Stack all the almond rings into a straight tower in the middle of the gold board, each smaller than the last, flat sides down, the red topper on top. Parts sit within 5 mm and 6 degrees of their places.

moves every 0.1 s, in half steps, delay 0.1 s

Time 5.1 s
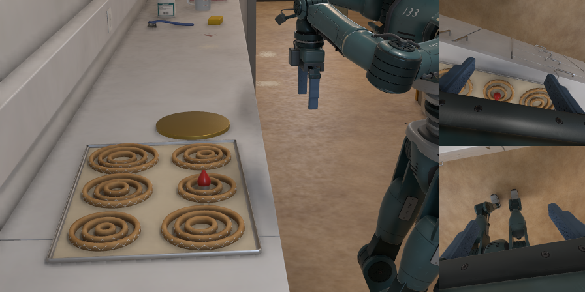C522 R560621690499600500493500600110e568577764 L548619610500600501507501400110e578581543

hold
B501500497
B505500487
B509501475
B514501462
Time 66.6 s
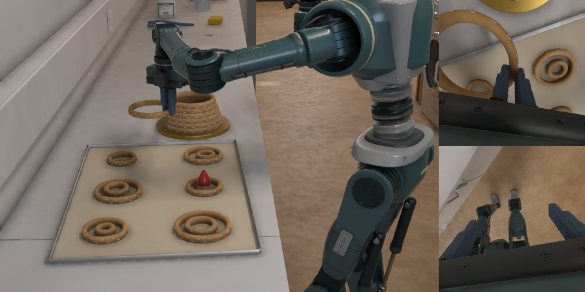C522 R565621740499600500557500582110e619577792 L465646681500600500584500446011e488599611

L558480585500528500500
L558486585500528500500
L558492586500528500500
L558502585500528500500
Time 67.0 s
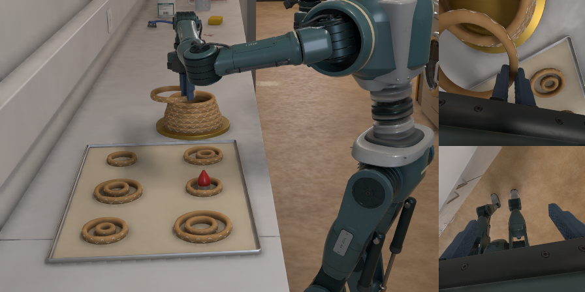C522 R565621740499600500557500582110e619577792 L478643700500600499571500430011e488599626

L548512573502526500500
L533524551502520500500
L519526527500512500500
L508514510500506500500
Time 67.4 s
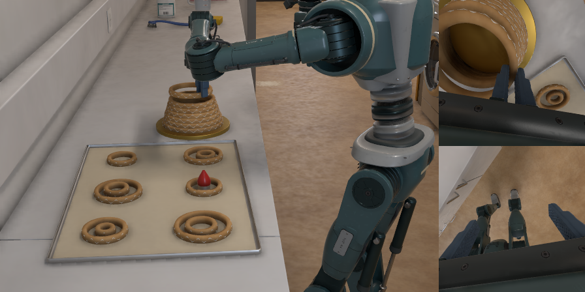C522 R565621740499600500557500582110e619577792 L486647711500600499560500420011e489600637

hold
hold
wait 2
L498502500
L498506498
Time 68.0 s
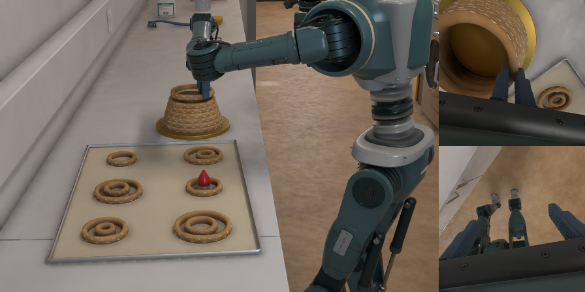C522 R565621740499600500557500582110e619577792 L486648712500600500559500419011e489601637

L498508498
L500510500
L500508500
hold
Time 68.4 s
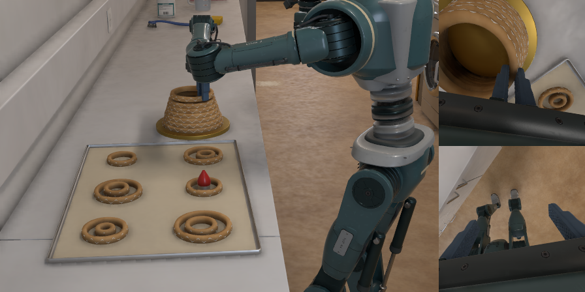C522 R565621740499600500557500582110e619577792 L485650711500600500559500419011e490602637

L500500500
hold
hold
L500500500500500500511
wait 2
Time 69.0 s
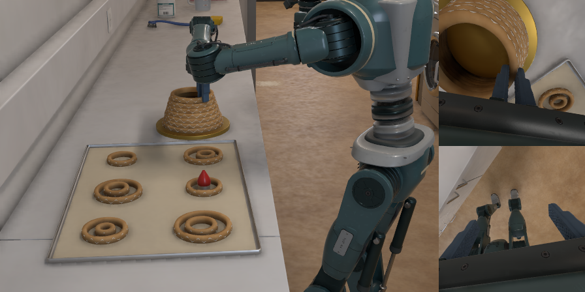C522 R565621740499600500557500582110e619577792 L485650711500600500559500419019e490602637

hold
L500492500
L500478500
L500468484
